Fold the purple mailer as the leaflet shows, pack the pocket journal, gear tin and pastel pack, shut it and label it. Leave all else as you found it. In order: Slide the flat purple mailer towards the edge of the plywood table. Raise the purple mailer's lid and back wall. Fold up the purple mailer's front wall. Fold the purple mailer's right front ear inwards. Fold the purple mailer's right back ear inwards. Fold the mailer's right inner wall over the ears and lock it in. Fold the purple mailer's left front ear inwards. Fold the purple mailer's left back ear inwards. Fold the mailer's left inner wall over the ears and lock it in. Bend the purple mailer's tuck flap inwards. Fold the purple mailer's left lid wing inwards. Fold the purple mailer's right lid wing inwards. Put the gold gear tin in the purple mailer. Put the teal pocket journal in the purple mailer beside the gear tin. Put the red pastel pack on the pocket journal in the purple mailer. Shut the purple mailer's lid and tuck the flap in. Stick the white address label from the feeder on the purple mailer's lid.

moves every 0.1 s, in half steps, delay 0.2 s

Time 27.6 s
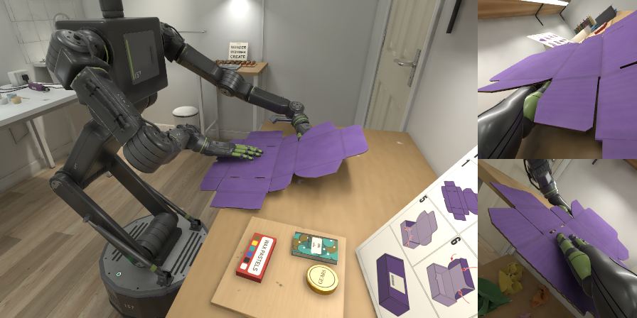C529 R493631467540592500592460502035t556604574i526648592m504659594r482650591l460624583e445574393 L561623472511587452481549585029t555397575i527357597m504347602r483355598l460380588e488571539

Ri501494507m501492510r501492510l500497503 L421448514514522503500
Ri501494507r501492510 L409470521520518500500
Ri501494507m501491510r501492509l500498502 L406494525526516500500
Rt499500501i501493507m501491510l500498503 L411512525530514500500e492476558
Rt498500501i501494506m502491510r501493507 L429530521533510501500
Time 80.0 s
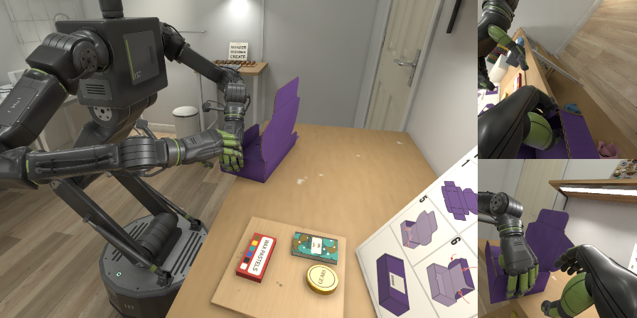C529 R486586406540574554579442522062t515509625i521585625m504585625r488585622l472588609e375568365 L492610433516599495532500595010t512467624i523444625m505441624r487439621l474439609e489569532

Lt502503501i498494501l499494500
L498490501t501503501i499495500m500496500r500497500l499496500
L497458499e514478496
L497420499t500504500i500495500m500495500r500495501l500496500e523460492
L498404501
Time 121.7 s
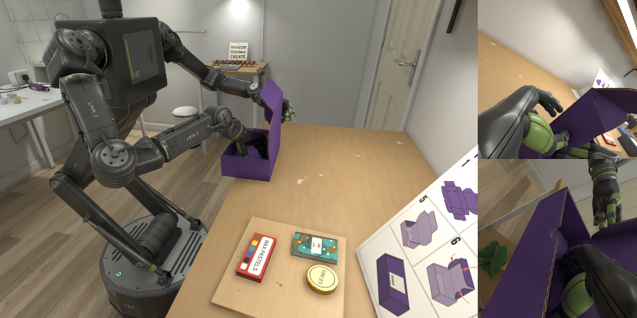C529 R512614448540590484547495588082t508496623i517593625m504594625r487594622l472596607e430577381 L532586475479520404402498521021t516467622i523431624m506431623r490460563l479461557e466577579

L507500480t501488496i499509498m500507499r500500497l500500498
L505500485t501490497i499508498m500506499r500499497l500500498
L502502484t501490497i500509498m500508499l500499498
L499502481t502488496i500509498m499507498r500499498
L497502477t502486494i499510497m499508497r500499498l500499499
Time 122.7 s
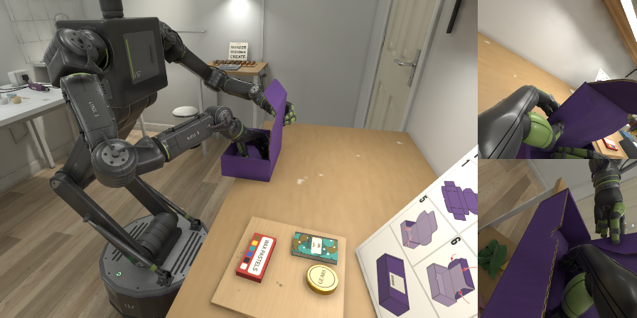C529 R512614448540590483547495588083t508495623i516592625m503594625r487594622l472596607e430577381 L533586470481520404402498519000t516456620i523440623m506440622r490458557l478459551e470576577

R493538494
L494502485t503486495i498510497
L494502500t502490496i498508497m500508497
L494502518t502493498i499506498m500505498
L499502533t501497499i500502499m500502499
L507502551t500500499i501499500m500500499
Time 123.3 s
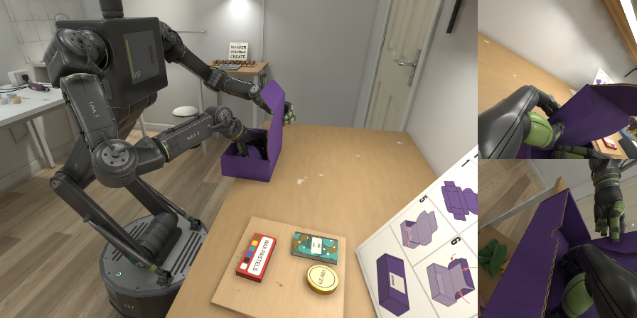C529 R512614447540590483548496588082t508496623i515593625m503594625r487594622l472596607e430577382 L532586471479520404402498521001t516456621i523440624m506440624r489457556l478458551e468577578

L516502583t500502499i501497500m500498499
L519502601t499504500i500496500m500497499e464494539
L513500566t499514503i500492501m500493501r500501502l500502502
L507500521t499516503i500493501m500493502r501503504l501503503
L504502498t500514503i500494501m500495502r500502506l501502505
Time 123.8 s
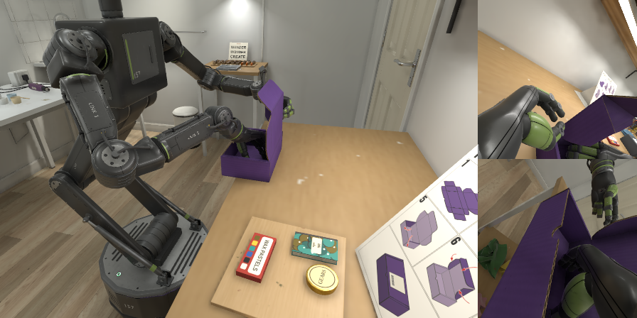C529 R512614447540590483548496588083t508496623i515593624m503594625r487594622l472596607e430577382 L534586490479520404402498521011t515462621i524435624m506435623r490458557l478459551e460577585

Lt500509502m500497501r500501504
Lr500500503l500500503
Lm500499500r500500502
L504502498t500501500r500500502l500500502
Li500499500r500500502
Lr500500502l501500502
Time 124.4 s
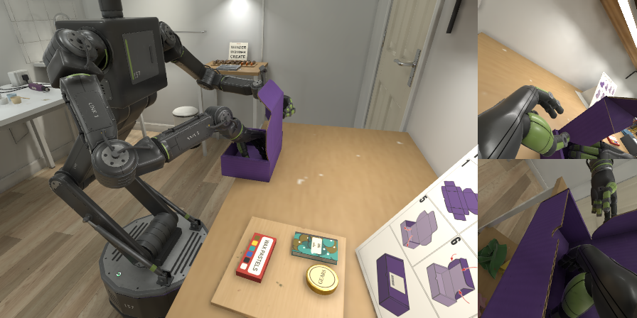C529 R512614447540590483548496588083t508496623i515593625m503594625r487594622l472596607e430577382 L535586491479520404402498521032t515477624i524430625m506429625r490460564l478461558e460577585

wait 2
R493518494t507504501i502501501m501501500r500501500 L464500513511510469500t500504500i500496500m500496500
R493496494t507503501i502502501 L424500526523520436500t500507500i500494500m500493500
R484456498500494504500t507500501i502501501m501502500r500502499l500501499 L408500530525522424500t500507500i500494500m500493500
R472416496501494502500t505502501i505500501m501500500r500498499l500498501 L408498524526524424500t500506500i500495500m500495500
R463402483t501509501i503496501m500498500 L429496506531528430500t500504500i500496500m500496500
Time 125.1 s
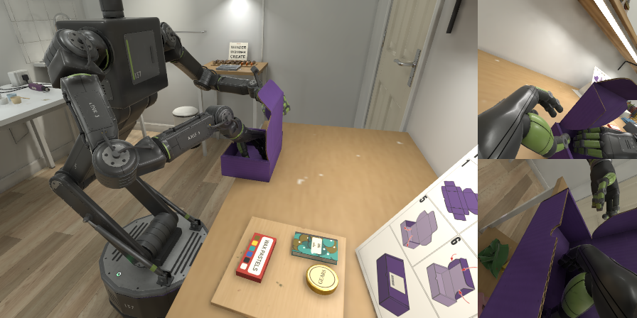C529 R511613447537591483547497588082t513499624i517595625m504595625r487595622l472596607e431575380 L524587495479537410408524531042t515482624i524424625m506424625r490460566l479461559e449579590

R453412470503498501500t500505500i503497500m500495500r500495500l500497501 L451498488540532435500t500504500i500496500m500496500
R457430455512504503500t500503500r500496500 L469500474546534439500
R468450444527510508500t500502499i500499499m500495500r500495500l500497501 L476502469547532441500t500504500i500497500m500497500
R477472436547518515500t500503500i500497500m500496500l500498501 L480502467548532443500
R486484430563526517500t500504500i500496500m500495500r500496500l500496501 L479502466548532443500t500504500i500497500m500497500
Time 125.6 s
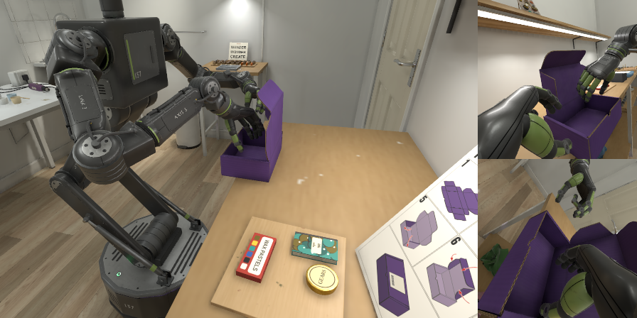C529 R501590440536593489547492588073t515504625i521592626m504591625r487590621l473591608e424566368 L510589494492576435450553568055t515488624i524418625m506418625r490460566l479461559e452574594

R490492426571532518500i500495500 L480502463549532440500
R491494423571532520500t500504500m500496500r500496500l500496500 L482502458548532443500t500504500i500496500m500496500
R492496425571530520500i500496500 L490502441543526453500
R494498424571530520500t500503500i500498500r500497500l499497500 L497500421540520461500t500505500i500495500m500495500
R494502429571530520500t501514499i500492500m500496499 L510498400534512473500
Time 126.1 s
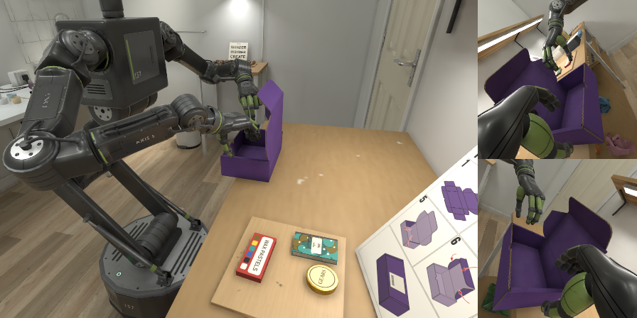C529 R497587422524589538571457556061t515509625i521586625m504584625r488585621l473586609e400563361 L507591485525593473499528596064t514493624i524414625m506414625r490460566l479461559e468572583

R497502432571532520500t500503500i500495500m500496500r500497500l500498500 L522506393527506482500t501504500i500495500m500495500
R520502439568530523500t500502500i500499500m500499500 L529542425516502491500t501503500
R545500448564526529500t499496500i500499500m500498500r500498500l500498500 L530578468t500504500i500496500m500496500
R575498466557522537500 L526592494
R600498475552520541500t500499500i500499500m499500500r500498500 L517588499
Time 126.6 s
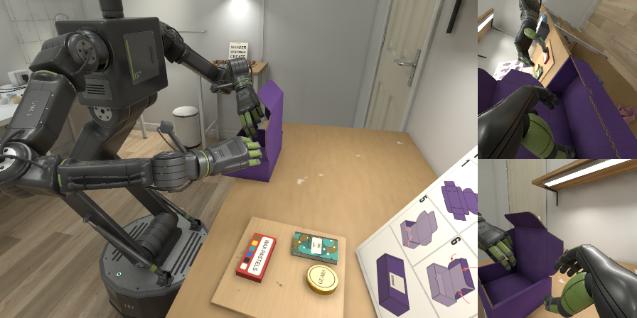C529 R499587405527558577588452505049t515516624i521580626m504580625r488581621l473583609e391571365 L512595463540591493511502599075t515498624i524408625m506408625r490460566l479461559e481575558

R609500476549520540500t500505500i500498500m499500500l500499500e599496513 L507568501
R602500479544518538500t501500500i500499500 L501546502
R562498487527512523500t500504500i500497500m500498500 L497526503
R519500499508504508500t500498500i500499500 Lt502498500
Rt500499500
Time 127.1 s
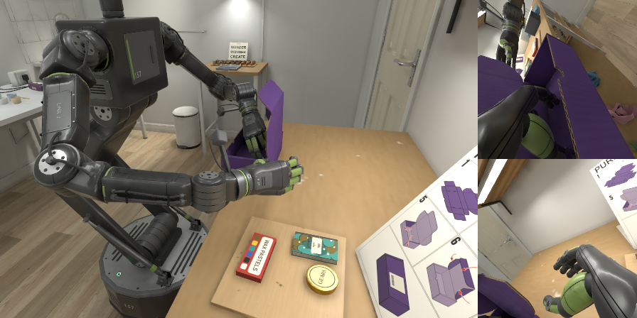C529 R524586397529523593596493472048t515517624i521579626m503580625r488579621l473581609e413572369 L516613461541591492511504599081t514502624i523407625m506405625r490460566l479461559e476581558

Ri500501500 Lt504497501i503498501
R503500501
Lt505496501i504498500
R494482507493502483500t500499500m500501500r500501500l500501500 L500526506i504497500
R478454516480502452500 L500528506t505496501
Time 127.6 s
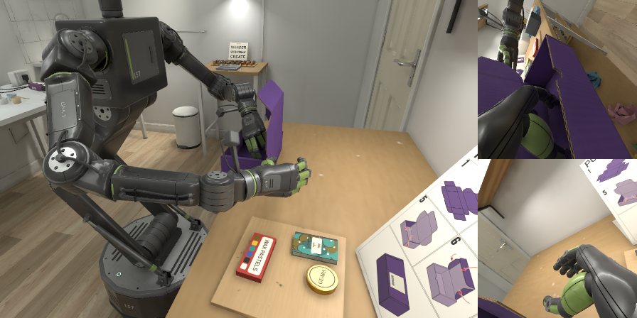C529 R527586396530521593595497470048t515516624i521578626m504578625r488579621l473581609e416572370 L515613461541591491511505599081t513502624i522407626m506405625r490460566l479461559e476581558

R467434520470504430500t500499500i500501500 L500532506t506496501i504497500
R465430519467504423500t500499500m500501500 L500536506t506495501
R467432518467504421500t500499500i500502500m500501500r500501500l500501500e489554550 L500538506i505496499
R469432520467506423500t500499500i500501500 Lt507495501
R479442533472504434500 Lt507494501
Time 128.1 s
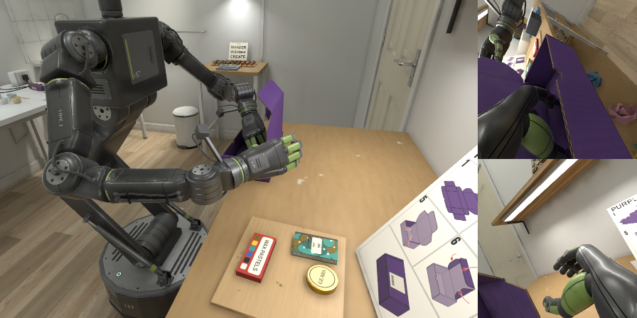C529 R520571400545522587578443474050t515515624i521579626m504579625r488580621l473582609e409585379 L515613461542590491511505599081t513502624i522407626m506405625r490460566l479461559e476581558

R496460552482502453500 Lt508494501
R511476571490500472500 Li506496500
R522490582
R528498586e519512529 Lt509493502
R530502587e521510528
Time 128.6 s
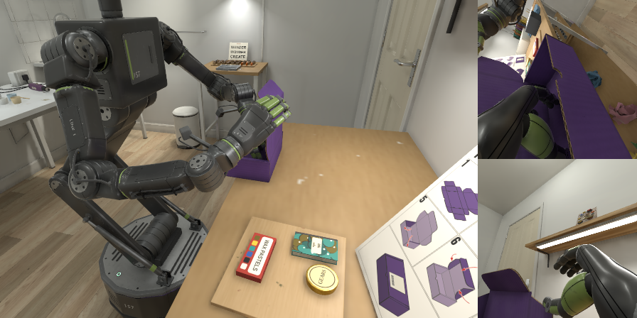C529 R517559414556515581543410487051t515514624i521580626m504580625r488580621l473583609e413593392 L515613461542590491510505599081t513502624i523406625m506405625r490460566l479461559e476581558

R523504564490498487500t500504500i500498500r500496500l500496500 Li506496499
R513508525473494462500t501512499i500494500m500497500 Lt509493501
R506512500461490445500t500505500i500497500m500499500 Lt504496501i502500500m500502500
R505514491459488439500t500513498i500493499m500495500 Lt502492501i500504501m500504500r500500498l500500498
R506514489463490444500t499495501i500501500m500498501 Lr500500497
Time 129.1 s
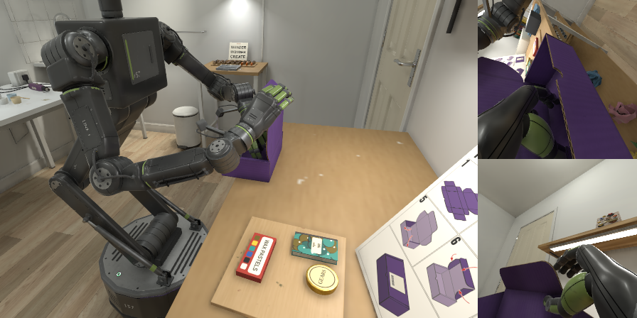C529 R522560429556515581525403501042t516520624i521576626m504578625r488577621l473579609e423594400 L516613461542590492510504599080t514501625i524406625m506405625r490460566l479461559e476581557

R511516489468492455500t499493500m500499500e551464487 Lt503492501l501500497
R518526490479494470500t498489501e540468487 Lt503493501i502502501r500500497
R520536491490496487500t496490501 Lt504495500i503501500m500499500r500500497l500499498
R517546495502500506500t495490501 Li503500500r500499498
R510554498512504523500t494490500 Lt504496501m500498500
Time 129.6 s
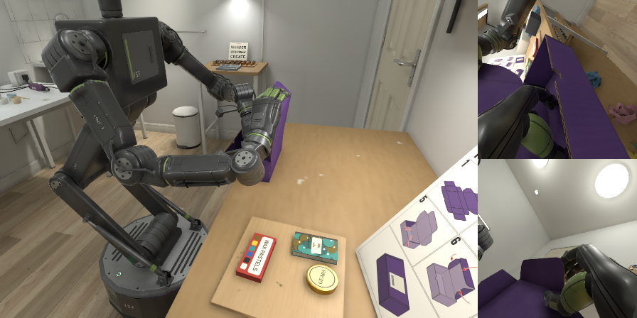C529 R523564428556514581484405528040t518522624i520577626m504576625r488577621l473579609e434587399 L515613461542590491511505599079t511502624i521407625m506409625r490460563l479461556e476582557

R507556501518506533500t494490500i501495499 Lr500499501l500500501
R508552503521506534500t496497500i501499500r500498500l500498500
R510542502515504526500t499507499i500497499m501495499r500499500 Lt504496501i503499501r500500502l500500502
R507530501506502515500t501517498i500494500m501491499r500498500l500498500 Lm500499500
R498510494494500500500t502525495i500488499m501487498r501497500l501499500 Li503499500r500501502
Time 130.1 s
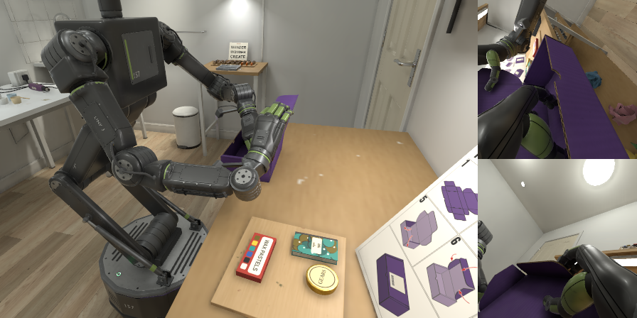C529 R525574427556513582502401514052t515516624i521582626m503583626r487584622l472579609e431591403 L515614460542590491511505599080t511503624i520408625m506407625r490459562l478460556e476582557

R481482480481496482500t502522494i500488499m501486498r501497500l501498500 Lt504497501l501501501
R472462455485496485500t499486502i500497500m501494499r500492500l501500500 Lt504496501
R483472459m500498500r500493500
R496492480502500504500r500495500 Lt504497501
hold
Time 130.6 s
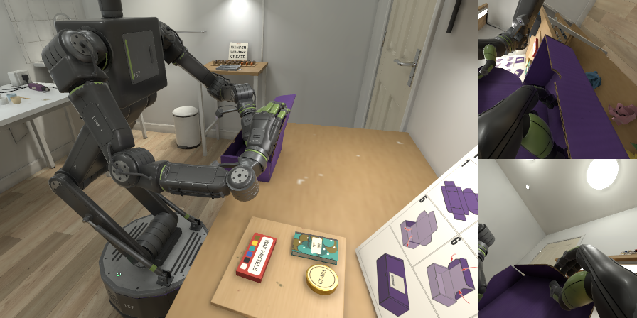C529 R521569422556515581494403522029t516531622i521576625m504574625r488580622l472578609e430590398 L515614460542590491511505599081t511503624i520407625m506407625r490460564l479461558e476582557

Rt499496500m500501500
R504502500500500500500t499496500 L504502500500500500500
Rt498496500i500496499 Lr500500501
Ll500500501
Rt497496500i500495499
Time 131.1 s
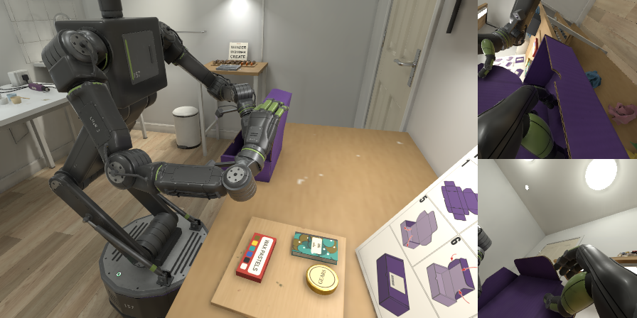C529 R521569421556514582494402521044t517519624i521579626m504576625r488577622l472579609e430590398 L515613460542590491510504599080t513502624i523407625m506407625r490460564l479461558e476582557

Ri500494500
R492492477507502510500 L498510505501500502500
R472466412525508539500t497496501i500494500 L496526510502500506500
R461454371538510564500t497497501i500497500r500501500 L494538516503500507500
R483490409540506574500t498499500i500502500e429492441 L494540516
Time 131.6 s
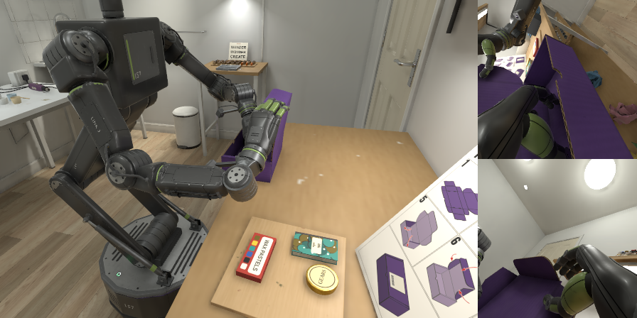C529 R520568419556514582497402519045t516516624i521576625m504576625r488577622l472579609e429590397 L516613460542590491511505599080t513502624i523406625m506407625r490460565l479461559e476582557

R518536466537502578500t500501500i500504500m500501500l500501500e452490458
R535556490536502580500t502502500e465484465
R537558489536502580500i500502500m500501500r500501500l500501500e474474459 L501536513
R533556486535502578500i500501500e486462452
R531556487533502579500i500501500m500501500l500501500
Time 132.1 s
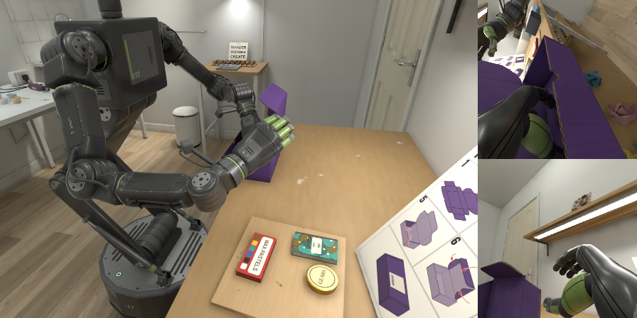C529 R519571400546522586567428483047t514515625i521577625m504577625r488578622l472580609e412586381 L515614461542591492510504599079t508500624i519405625m506406625r490460565l479461559e475582558

R532554489533502579500i500501500
R533550501530502572500
R532532534519502544500
R527516558509500520500
R509506553
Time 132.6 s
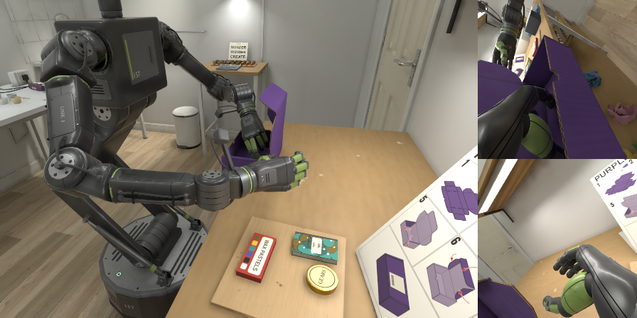C529 R527585399531521593595494469047t515516625i521578625m504578625r488578622l472580609e416574371 L515614461542591492510504599079t508500624i519405624m506406625r490460565l479461559e475582558

R487502531e483496490
R460502519
R444500522
R446500527t500498499
R458500535500500500500
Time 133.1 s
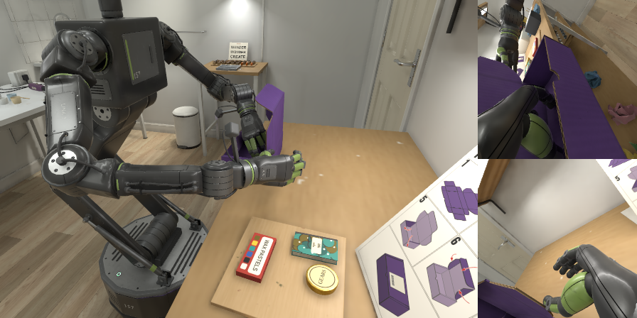C529 R523587409530521593595500469046t515517625i521578625m504578625r488578622l472581609e409574369 L515614461542591492510504599079t508500624i519405624m506406625r490460565l479461559e475582558

R475500543t500494500
R492500549t500499501i500499500m500499500r500498500l500498500
R509500553t501503500i500497500m500498500
R520500552t502510498i500494499m500497499r500495500l500494500
R527502543t502521495i500488498m500494498r500495500
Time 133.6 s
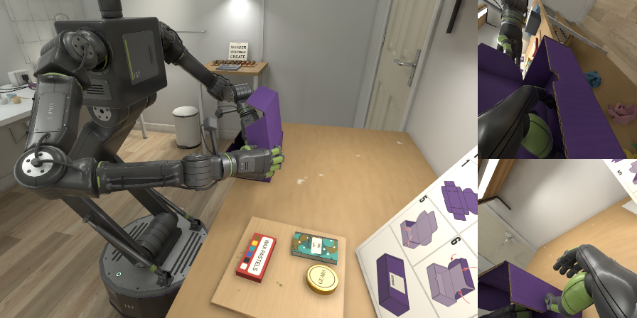C529 R515586419531521593595499469042t514520624i521577625m504578625r488577622l472580609e405573367 L515614461542591492510505599079t508500624i519405624m506406625r490460565l479461559e475582558

R529502533t501520495i500489498m500494498r500495500l500495500
R528502525t501520494i499489498m500493499r500496500l500496500
R523500518t501510497i499494499m500496500
R514500513t501508498i500492499m500495500r500495500l500495500
R509500511t501507499i500492499m500495500r500495500l500495500
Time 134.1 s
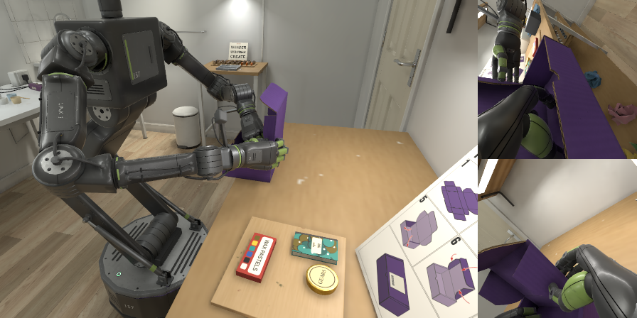C529 R520587428530520593595499469012t516540620i521566624m504569623r488571622l472572609e412573369 L515614461542590492510505599079t508500624i519405624m506406625r490460565l479461559e475582558

R508500514t501508498i500491498m500495500r500495500l500495500
R507500517t501509497i500491497m500495499r500496500l500496500
R508500518t502510496i500490497m500495499r500496500l500496500
R506500519t502511496
R505500517t502512495i500488496m500496499r500498500
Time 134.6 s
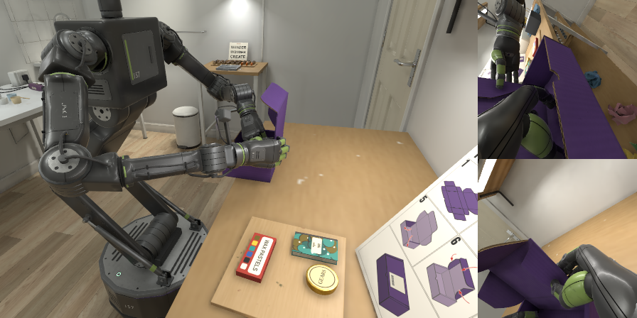C529 R522587430531520593595499468003t516544619i521561623m504563623r488564622l472566609e414573369 L515614461542590492510505599079t508500624i519405625m506406625r490460565l479461559e475582558

Rt502513495i499487496m500495499r500498500l501499500
Rt503514494i499486495m500494498r500495498l501498500 L498536512504502505500
R499500507t503513495i499486496r500494498 Lt508497501
R491500493t503512495i500487496 L498534510r500500499l500500499
R483500479t502508497i500492498m500496499r500497499l500499500e476498490
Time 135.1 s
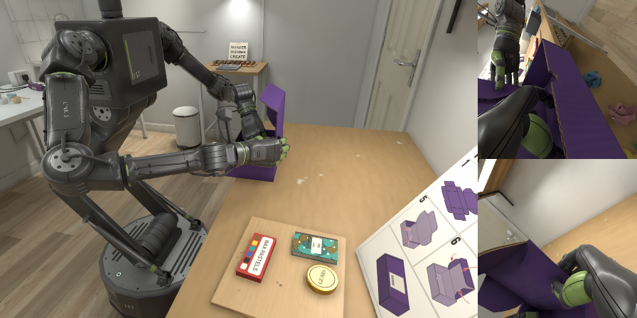C529 R522586431531520593595499468001t515545620i520561624m504562624r488562622l472563609e415572369 L515614461542590491510505599081t507502624i519405624m506406625r490460565l479461559e475582558

R479502465t501503499i500499499m500499500r500499500l500499500
R474502444t500501499i500502500m500501500r500501500l500501500
R465502413t500499499i500504500m500503500r500503500l500503500
R464500404t499496500i500505500m500504499r501504499l500506500
R478500444t499486502i500507500m500507500r500509499l500509500 Lt509500501
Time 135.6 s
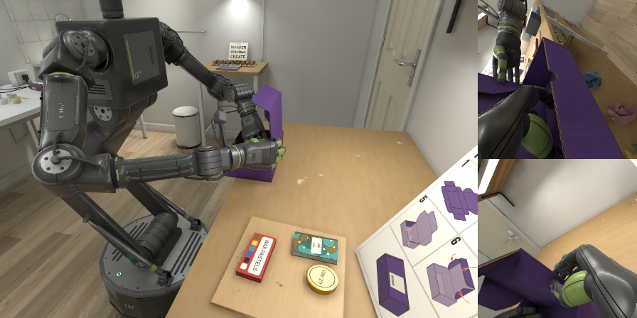C529 R517586422530520593595499469003t516545620i521562624m504563625r487563622l473563610e405574368 L515614461542590491511505599080t506500624i520402624m506406625r490460564l478461558e475582558

Rt500484504i500506501m500506501l500508499
Rt500485503i500504501r500504500 L500534511t509499501r500500501l500500501
Rt500491502i500502501m500502501
Rt500495501i500501500
Rt500497501i500501500
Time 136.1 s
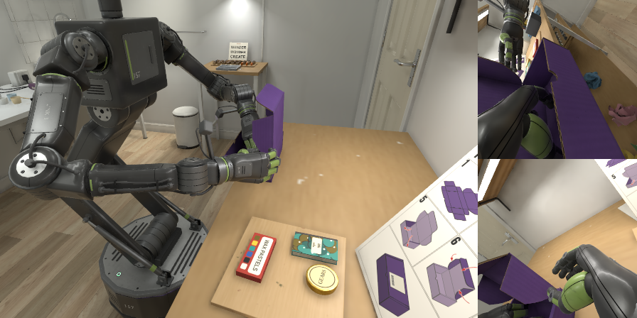C529 R513587412531521593595499469028t515527623i521570625m504570625r487572622l473574609e401573367 L515614461542590491511505599081t506500623i520403624m506406625r490460565l478461558e475582558

R506500500
R508502499
hold
hold
R491492458486498504500t500497500i500503500m500503500r500503500l500503500 L500518511
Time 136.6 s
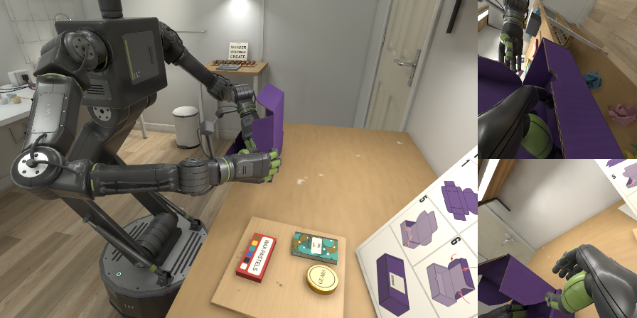C529 R513587412530521593595499469033t515523625i521571625m504571625r488572622l473574609e402574367 L515614461542590491511505599081t506500623i520403624m506406625r490460565l478461559e475582558

R481486415474494505500t500494500i500506500m500506500r500505500l500505500 L503502507505502502500t509500501i503503501
R484484400465492504500t500493500i500506500m500506500r500506500l500506500e493440464 L511488491501510487500t508502501i503504501m500499500r500500501
R489488413458490505500i500504500e505442470 L520480474494520470500t505500500i502505501m500501500l501500501
R501490430450488506500t500494500i500505500m500505500r500505500l500505500 L531482465490524465500
R512496445446486506500i500505500m500505500r500504500 L537492465489524470500t501499500
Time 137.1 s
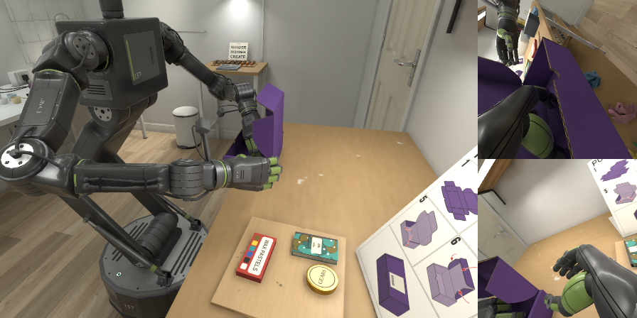C529 R510586394525540588597496474045t515517625i521577625m504577625r488577622l473580609e400562360 L517612459547588489517504599080t514501624i523405625m506406625r490460566l478461559e477581558

R518500451444486506500t501494500i500507500m501507500r500506500l500504501 L546498470493520479500t501499500i500501500
R522502454442486507500l500504500 L554498475495512487500
R522502454442486507500t500494500i500506500m500506500r500506500l500506500 L558498482t500499500
R522504454441486505500t500495500r500505500 L561498485
R521504457444488506500t500493500i500506500m500506500r500507500l500505499 L561496485
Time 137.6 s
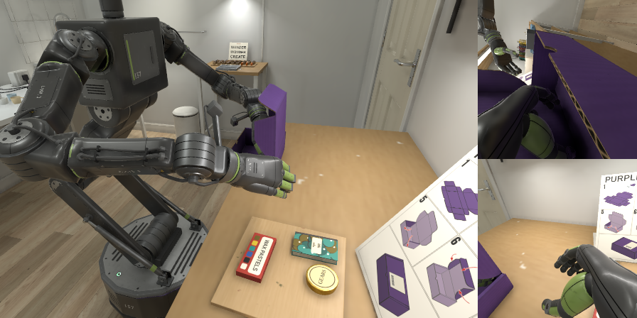C529 R514588378511580558599493490060t515510625i521585625m504585625r487585622l473586609e411553358 L530611450561575474534505594077t515499624i523407625m506407625r490460566l479461560e482577552

R521504457442488507500i500505500m500505500l500504499 L564498486
R521506457441486505500t500494500i500506500m500506500r500506500l500505498 L562498487
R520506459446486506500 L554494490500498500500t500498500i500501500m500501500
R510502476467492503500 L508480514499488509500t500499500i500502500m500502500
R502498495 L461466541498478520500t500498500i500501500m500501500
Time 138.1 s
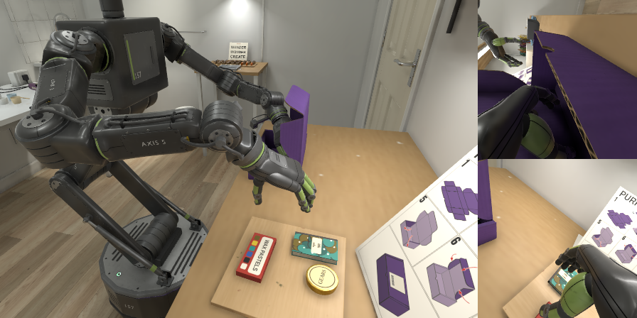C529 R520591363501600509600498506078t515501625i521593625m504593625r487594622l473594607e422548360 L548611445561575474534505594076t515499624i523407625m506407625r490460566l479461560e488571541

L441452555498474525500t500492500i500504500m500504500r500500499l500500499
L442440557499474529500t500496500i500504500m500504500r499500500l500499500
L444430558500474530500t500492500i500505500m500504500r500500499l500500499
L447426566501474532500t499500500m500503500r500500501l500500501
L443446585496482536500
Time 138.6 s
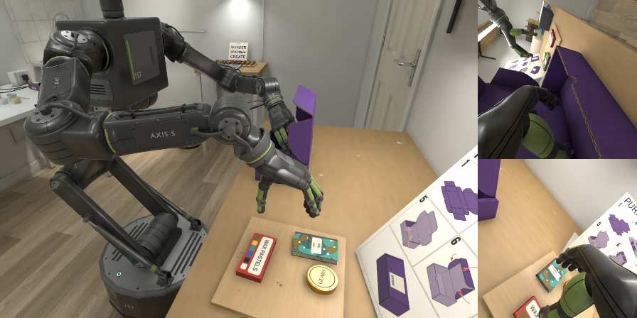C529 R521591360500600500600500509080t515499625i521594625m504594625r487595622l473595607e422548360 L537599457548586484512511599066t515493624i523412625m506412625r490460566l479461559e486570556

L443470607488492538500t500502500
L466486625487496531500
L495492632492496523500
R498498501 L516496635495494519500
L526500632494494518500
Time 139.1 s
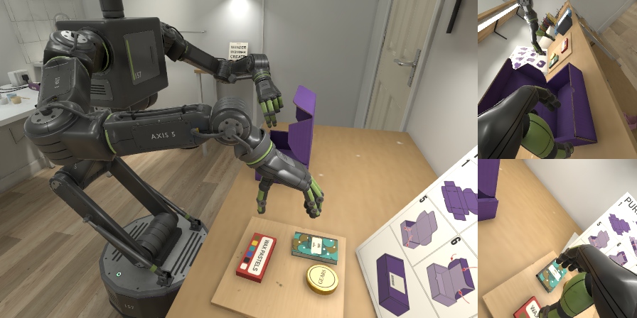C529 R521591360500600500600500509080t515499625i521594625m504594625r487595622l473595607e422548360 L525589480525595483496518598063t515492624i523414625m506414625r490460567l479461560e479566576

L536504630496492517500
L541506628498492516500
L542508625499492518500
L541508617498492516500
L524506572499494509500
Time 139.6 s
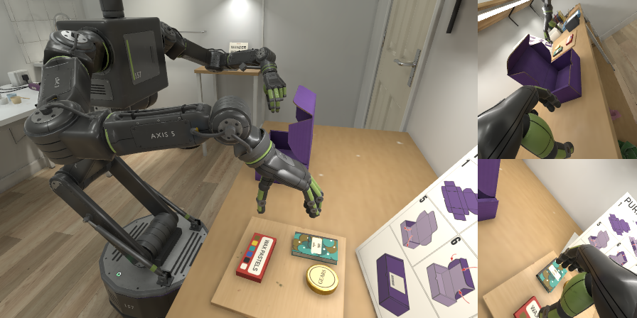C529 R521591360500600500600500509080t515499625i521594625m504594625r487595622l473595607e422548360 L533590520509598480485521597063t515492624i523414625m506414625r490460567l479461560e467557595

L506502524
hold
hold
hold
hold
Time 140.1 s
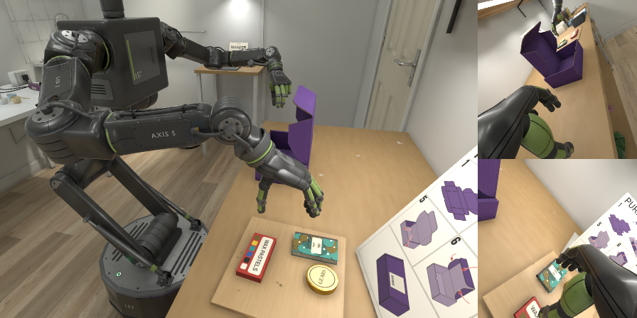C529 R521591360500600500600500509080t515499625i521594625m504594625r487595622l473595607e422548360 L537591532504598479480521596063t515492624i523414625m506414625r490460567l479461560e466556596

R496496500 L496496502
R494496500 L494494502
hold
hold
hold
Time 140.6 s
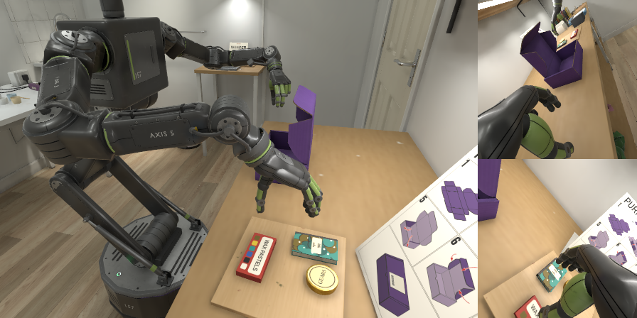C529 R520591360500600500600500509080t515499625i521594625m504594625r487595622l473595607e422548360 L537591533504598480480521596063t515492624i523414625m506414625r490460567l479461560e466555597

B503497500
B512490500
B524480501
B534471501
B538467501
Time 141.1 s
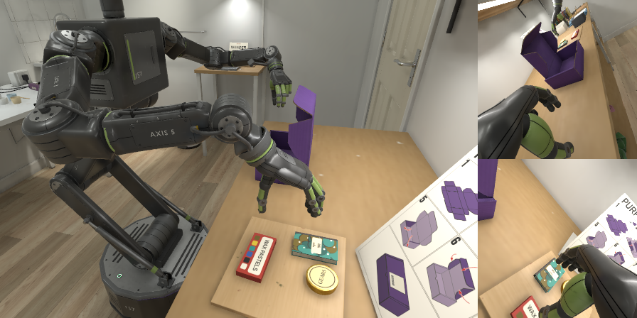C529 R523589356501600499600500509080t515499625i521594625m504594625r487595622l473595607e426548354 L540591529504598479480521596063t515492624i523414625m506414625r490460567l479461560e470555591

B536470501
B529476501
B517485501
R489486511 L490496513
hold
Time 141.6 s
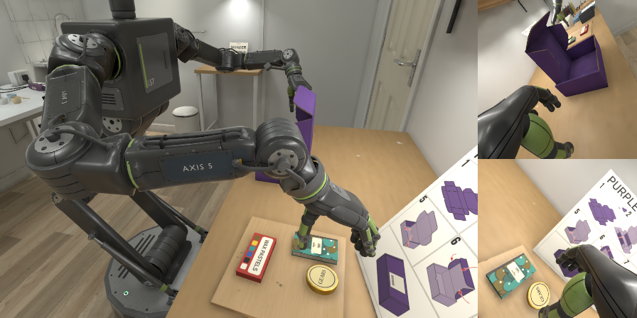C529 R538592336500600500600500509080t515499625i521594625m504594625r487595622l473595607e439548336 L554591508503598480480520596063t515492624i523414625m506414625r490460567l479461560e482555573

hold
hold
hold
hold
hold
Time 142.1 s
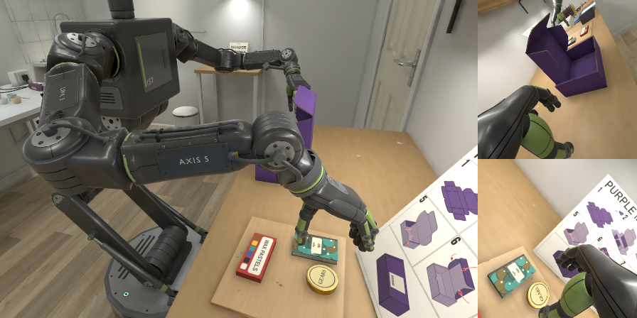C529 R537591338500600500600500509080t515499625i521594625m504594625r487595622l473595607e439548336 L553591510504598479480521596063t515492624i523414625m506414625r490460567l479461560e482555573

hold
hold
hold
R496542495
R494576490
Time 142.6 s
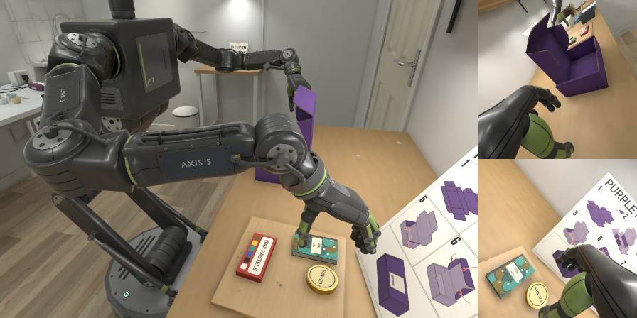C529 R537591337500600500600500509080t515499625i521594625m504594625r487595622l473595607e439548336 L553591510504598480480521596063t515492624i523414625m506414625r490460567l479461560e482555573

R492558492
hold
hold
hold
R498498501500498500500
